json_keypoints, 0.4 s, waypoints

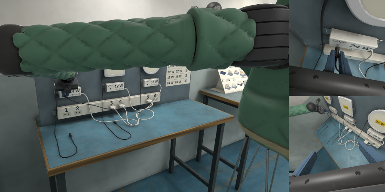R 705 -101 524, 29 70 -66, 85 -50 -16, 110. L 933 525 194, 67 -1 -74, -2 -100 0, 11. Camera -200 709 527, 81 -50 -30, -52 -86 3
{"right": {"points": [670.9, -184.7, 603.0, 650.1, -68.4, 534.7, 760.4, -133.8, 513.5]}, "left": {"points": [852.8, 526.5, 283.5, 932.9, 509.7, 194.4, 933.5, 540.5, 194.4]}}

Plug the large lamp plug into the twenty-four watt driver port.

{"right": {"points": [670.1, -184.5, 603.3, 649.3, -68.2, 535.1, 759.7, -133.5, 513.8]}, "left": {"points": [866.5, 527.7, 283.7, 946.9, 513.6, 194.8, 947.3, 538.9, 194.8]}}
